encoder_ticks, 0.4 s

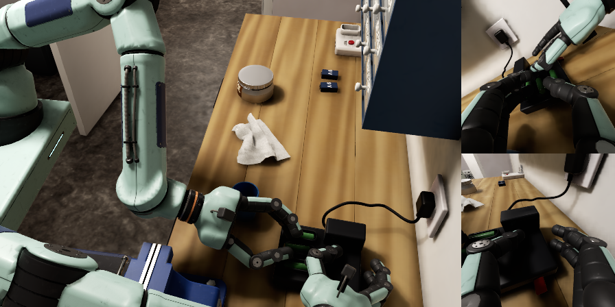R joints 15 78 15 34 16 72 -26, 881 -108 41, 33 85 -40, 91 -40 -9, 50, tips 0 -37 177, 15 35 178, -15 35 178. L joints -16 65 22 101 -163 81 171, 752 -94 69, 93 -1 -38, -17 -89 -42, 17, tips 0 21 176, 15 -19 178, -15 -19 178. Torso joints 531. Camera 727 -585 805, -11 69 -72, 99 15 -1
2221,2932,2222,2435,2231,2872,1747,50,0,-37,177,15,35,178,-15,35,178,1870,2785,2300,3194,198,2965,3997,17,0,21,176,15,-19,178,-15,-19,178,531

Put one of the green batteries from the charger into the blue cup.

2219,2937,2219,2434,2227,2858,1740,48,0,-35,177,15,35,178,-15,35,178,1865,2797,2297,3182,199,2970,3996,15,0,20,176,15,-18,178,-15,-19,178,531
